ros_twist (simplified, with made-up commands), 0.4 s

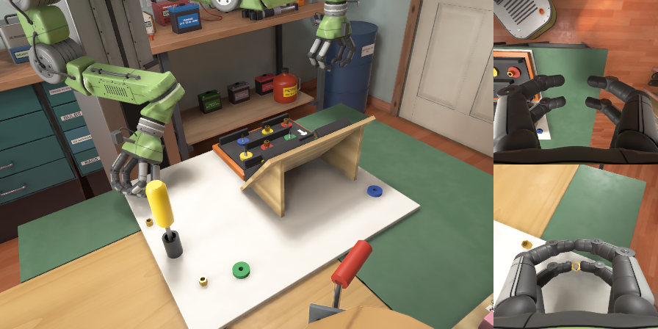R 223 -347 37, -8 -66 -74, -99 12 0, 0, tips 18 -8 130, 18 5 130, -18 13 131, -18 -13 131. L 507 242 157, 0 0 -100, 51 86 0, 30, tips 18 23 131, 18 -23 131, -18 -22 130, -18 23 131. Base. Camera 778 -715 529, -43 69 -59, 88 48 -7

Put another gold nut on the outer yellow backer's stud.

right_twist: {linear: {x: 0.012, y: 0.011, z: 0.032}, angular: {x: 0.00, y: 0.00, z: 0.00}}
right_gripper: {position: 0.000}
right_thumb: {thumb_x: 0.000, thumb_y: 0.000, thumb_z: 0.000}
right_index: {index_x: 0.000, index_y: -0.003, index_z: 0.001}
right_middle: {middle_x: 0.000, middle_y: -0.003, middle_z: 0.000}
right_ring: {ring_x: 0.000, ring_y: 0.003, ring_z: 0.000}
left_twist: {linear: {x: 0.000, y: 0.000, z: 0.000}, angular: {x: 0.00, y: 0.00, z: 0.00}}
left_gripper: {position: 0.030}
left_thumb: {thumb_x: 0.000, thumb_y: 0.000, thumb_z: 0.000}
left_index: {index_x: 0.000, index_y: 0.000, index_z: 0.000}
left_middle: {middle_x: 0.000, middle_y: 0.000, middle_z: 0.000}
left_ring: {ring_x: 0.000, ring_y: 0.000, ring_z: 0.000}
cmd_vel: {linear: {x: 0.000, y: 0.000}, angular: {z: 0.000}}
